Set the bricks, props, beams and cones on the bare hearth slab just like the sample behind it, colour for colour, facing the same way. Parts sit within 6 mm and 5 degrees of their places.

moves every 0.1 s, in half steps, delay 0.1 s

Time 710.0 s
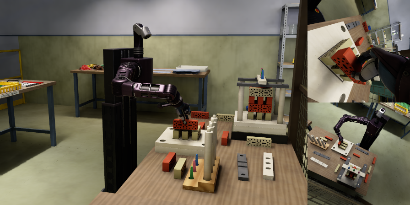C512 R541611641541590488528500596024t513520604i521557606m506557605r491535547l482535543e457565645

hold
hold
hold
R498498504t502520494i498489497m499490497r500501500
Rt501507498i499496499m500497499
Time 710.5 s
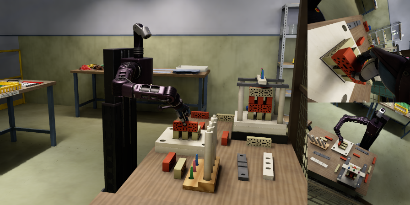C512 R540612641541590488528500596024t513520604i521557606m506557605r491535547l482535543e457566645

Rt500499500i500501500m500501500r500499500
R501498503t500497500i500503500m500503500r500499500
Rt500496500i500505500m500505500
Rt499496500i500505500m500505500r500499503l500499501
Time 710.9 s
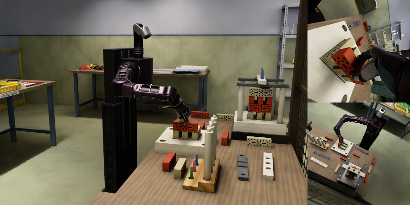C512 R540613641541590488528500596029t513518605i521559606m506559606r491535548l482535543e457566645

Rt499498500i499503500m499502500l500498505
Rt499500500r500501504
R499496502t500501500i499499499r500500504l500500502
R499480502r500500504l501500501
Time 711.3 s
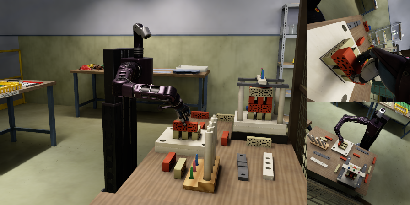C512 R541612641541590488528500596036t513515604i520563606m505563606r491534551l482533547e457566645

R501462503t500501500r500499503l501499502
R511444505500502500500r500500502
R528438510500504500500
R562460517500510500500l500501501e548484498
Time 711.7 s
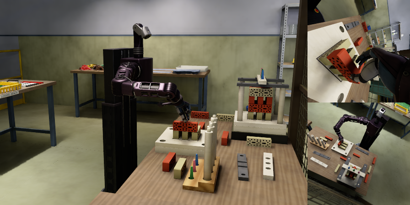C512 R541606641541590488528500596034t513516604i520562605m505563606r492534555l482532549e457564645

R594488524500516500500
R610510526500518500500
R608516528500518500500
R588514524498516499500
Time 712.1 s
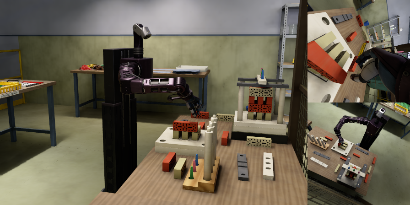C512 R557602645540591485536500593034t513516604i520562605m505563606r492534555l482533550e470563646

R562510517498512499500
R532504511
R513502505
hold
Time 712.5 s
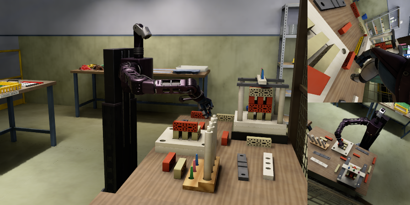C512 R570605648538591482544500590034t513516604i520562605m505563606r492534555l482533550e481564648

hold
hold
B503498503
B513494511
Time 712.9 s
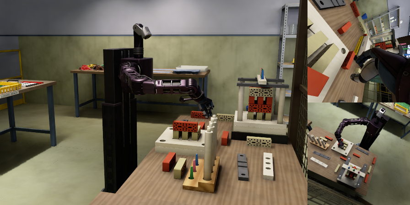C512 R570605648538591482544500590034t513516604i520562605m505563606r492534555l482533550e482565648

B527489523
B540484534
B550480542
B555478547
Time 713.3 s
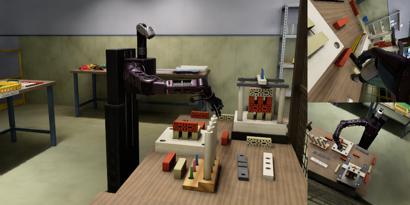C512 R586605645540590484537500593034t513516604i520562605m505563606r492534555l482533550e495565641

B557477549
B552479545
B546482539
B534486529
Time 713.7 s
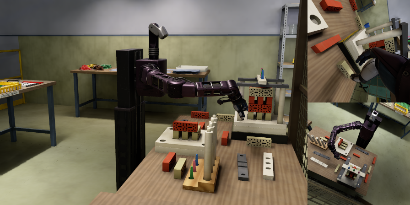C512 R617605643541591490524500597034t513516604i520562605m505563606r492534555l482533550e527565627

B520491518
hold
hold
hold
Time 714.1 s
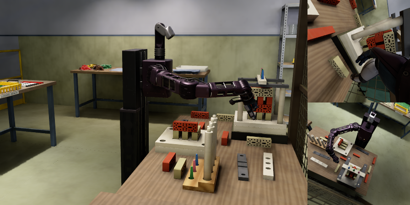C512 R627605644542591492520500598034t513516604i520562605m505563606r492534555l482533550e541564622

hold
hold
hold
hold
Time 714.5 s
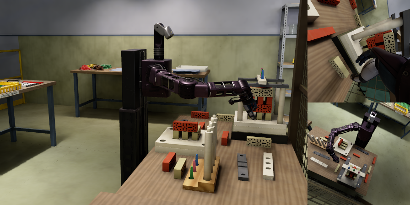C512 R627605644542591492520500598034t513516604i520562605m505563606r492534555l482533550e541565623

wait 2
R499498502
hold
R502504505t500495500i500505500m500505499
R511518509500502500500
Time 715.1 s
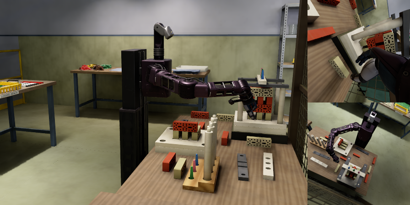C512 R627605644542591492520500598035t513516604i520563605m505563606r492534555l482533550e541565623

R522538516500504500500m500504500
R535558521500506500500
R543572527498508499500
R545574527498508499500
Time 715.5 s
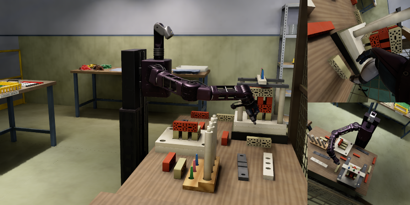C512 R632613647541591491522500597044t513511604i520567605m505568605r492534555l482533550e545568626

R539566525500508500500
R531550519500506500500
R520534515
R510516508498502499500
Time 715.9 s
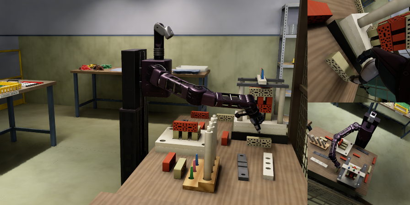C512 R639625651540591489527500596044t513511604i520567605m505568605r492534555l482533550e552575634

hold
hold
hold
hold
R499514502
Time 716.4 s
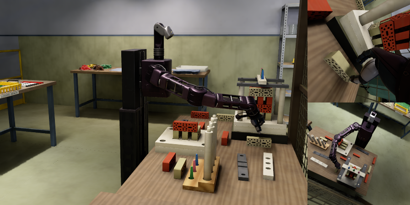C512 R640627651540591488527500596044t513511604i520567605m505568605r492534555l482533550e553576636

R501528503
R501542503500502500500
R502544501
R500538500
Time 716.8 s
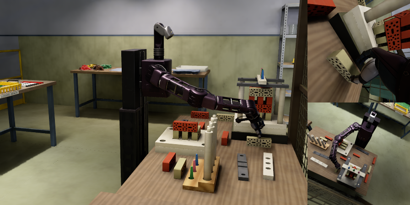C512 R640632651540591488528500596044t513511604i520567605m505568605r492534555l482533550e554578637

R499528502
R499514502
R498506504
hold
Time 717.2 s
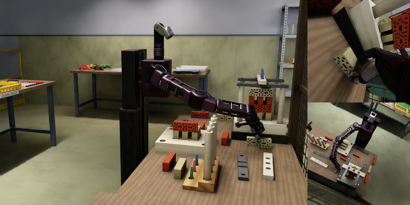C512 R641638651540591488528500596044t513511604i520567605m505568605r492534555l482533550e555581640

hold
hold
Rt500513500i500489500m500488500
hold
Rt500512500i500488500m500488500
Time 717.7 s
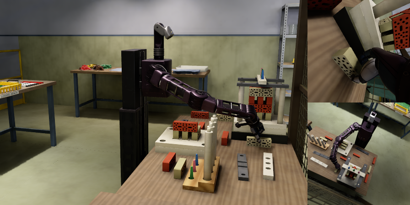C512 R641638651540591488528500596039t513514605i520565605m505565606r492534555l482533550e555582640

Rt500503499i500501500m500500499
Rt501513496i499497498m500496497r500500498l500500498
Rt502523492i499492497m499491495
Rt503525491i499488497m499488495r500500497l501500498
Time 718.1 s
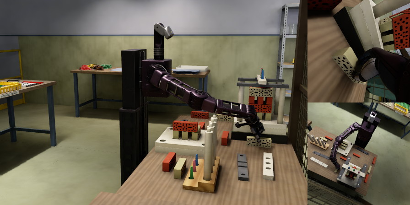C512 R641638651540591488528500596026t513521604i520559605m505559605r492534554l482533549e555582640

Rt503525491i499486497m499486495l501500498
R498486504r500500498e499488493
R498468504t502524491r500500498l500500498e495478485
R493444497t502525491i498487496r500500498l500500498e488468471
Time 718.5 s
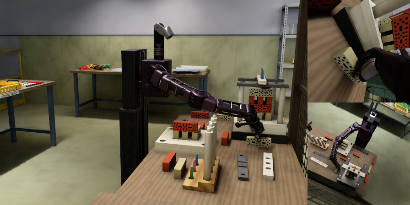C512 R641637651540591488528500596025t513521604i520558605m505558605r492534552l482533547e555581640

R480428492501496498500
R462420482500492500500m500488496r500500498l500501498
R444420472500488500500
R433422463500488500500
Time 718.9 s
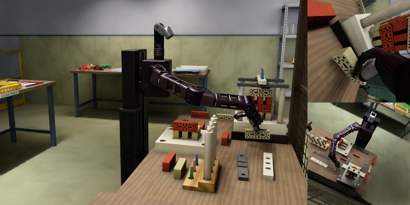C512 R636624649541591489525500597025t513521604i520558605m505558605r492534549l482534544e551575632

R427424461500486500500r500501498l500501499
R427424463500486500500
R432430465500486500500e444464462
R441440471502488501500
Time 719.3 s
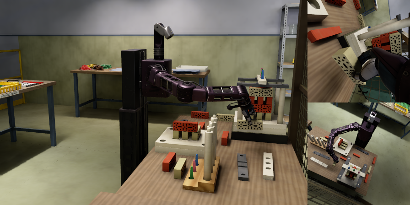C512 R623610641542590492517501599025t513521604i520558605m505558605r492535548l482535543e539568622

R455452477502492501500t501525491r500501499
R471468486
R487484495500498500500
hold
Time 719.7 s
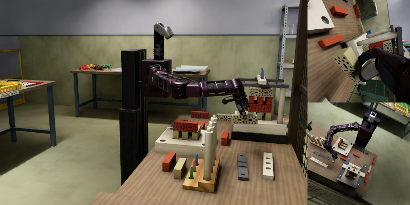C512 R615602637542590495512500599025t513521604i520558605m505558605r492535547l482535543e531564617

hold
hold
B494504495
B484512487
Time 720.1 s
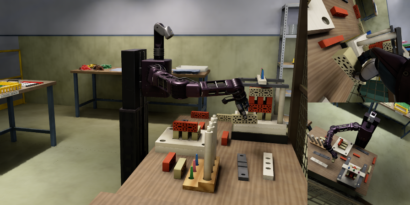C512 R615602637542591495512500599025t512521604i520558605m505558605r492536547l482535543e531564617

B472521477
B463528469
B456534463
B451538459
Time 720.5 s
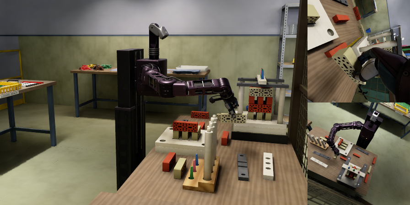C512 R598602641542590492519500598025t512521604i520558605m505558605r492536547l482535543e516563625

B450539457
B452537458
B455534461
B462529468
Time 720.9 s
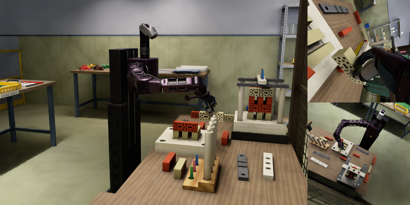C512 R572602651541590487530500595025t512521604i520558605m505558605r492536547l482535543e489564645

B471522476
B482513485
hold
hold
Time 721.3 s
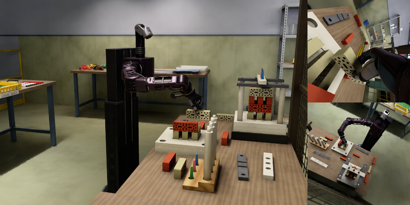C512 R558601657540590484536500593025t512521604i520558605m505558605r492536547l482535543e473564658

hold
hold
hold
hold
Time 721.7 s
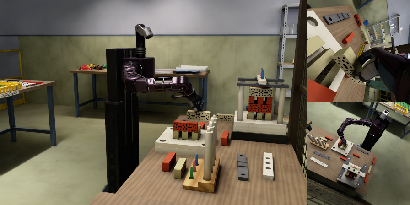C512 R559602656540591485536500593025t512521604i520558605m505558605r492536547l482535543e473564659

hold
hold
hold
hold
R483500499500498500500
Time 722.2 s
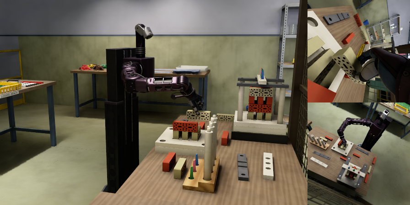C512 R559602656540591485536500593025t512521604i520558605m505558605r492536547l482535543e473564659

R464504494500494500500
R442508489500490500500
R434510488500490500500
R439510490499490502500
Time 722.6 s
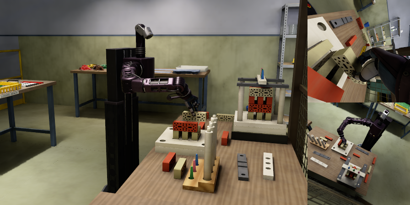C512 R552603654540590487532500595025t512521604i520558605m505558605r492536547l482535543e468564658

R456508492499492502500
R476502496
hold
hold
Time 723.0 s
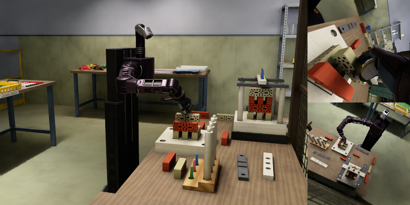C512 R544605653540591488528500596025t512521604i520558605m505558605r492536547l482535543e461564658

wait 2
R498512504
R498524504
R498532504
R499526502
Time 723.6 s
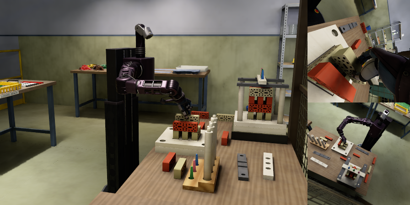C512 R544607653540591488528500596025t512521604i520558605m505558605r492536547l482535543e461565658

R498522504
R498516504
hold
hold
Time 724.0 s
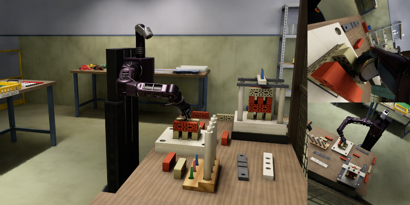C512 R544612653540591488528500596025t512521604i520558605m505558605r492536547l482535543e461567658

hold
R499500502t501519494i499490497m500491497
Rt500507498i500497499m500497499
Rt500499500i500501500m500501500
Rt500497500i500503500m500503500
Rt500496500i500504500m500504500
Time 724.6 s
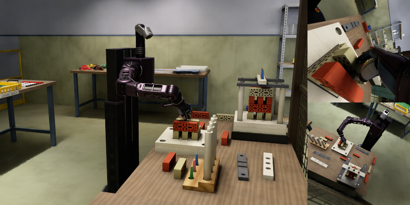C512 R544613653540591488528500596027t512520604i520559605m505559605r492536547l482535543e461567658

hold
Ri500501500m500501500
Ri500499500
R499496502t500497500
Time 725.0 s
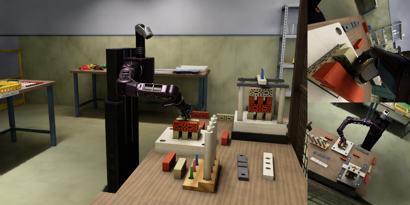C512 R544613653540591488528500596033t512518604i520563605m505563605r492536547l482535543e461568658

R499480502
R500462504t501497500
R503442514r500500501l500499502
R507438531501500503500t501500500r500499503l501498503e502472496
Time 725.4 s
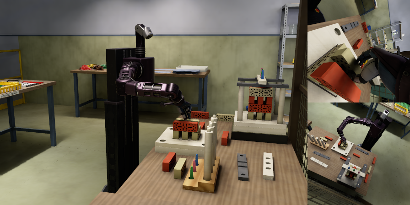C512 R544610653540591488528500596035t512515604i520562605m505563605r492536547l482535543e461566658

R517458563502500505500t500501500r500498506l500498504
R527488596501500507500i500501500r500499505l500500503
R533512618502500510500l500500502
R534518620502500510500r500500502
